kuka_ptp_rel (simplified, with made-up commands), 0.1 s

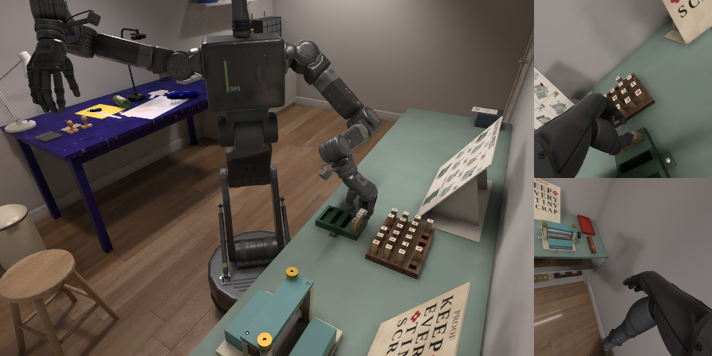R joints 10 107 15 101 102 -74 15, 394 -463 480, 0 0 -100, 100 0 0, 96, tips 15 -12 123, 21 106 124, 4 106 125, -13 107 122, -28 104 102. L joints 35 38 -46 99 13 -97 85, 489 293 88, -1 0 -100, -65 -76 1, 9, tips 15 -30 124, 15 -64 125, 7 -44 67, -10 -41 60, -22 -39 55. Torso joints 382. Base. Camera 1251 -73 722, -85 10 -52, 13 99 -3

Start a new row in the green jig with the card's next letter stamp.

R: PTP_REL {A1 -0.03, A2 0.09, A3 0.08, A4 -0.09, A5 0.10, A6 -0.03, A7 -0.05}
L: PTP_REL {A1 1.52, A2 -0.20, A3 -0.02, A4 -3.37, A5 0.57, A6 2.31, A7 -1.59}
L: GRIP(9.7)
L: SET_ring({ring_x 0.0, ring_y -0.3, ring_z 1.1})
L: SET_little({little_x -0.6, little_y -0.4, little_z 1.2})
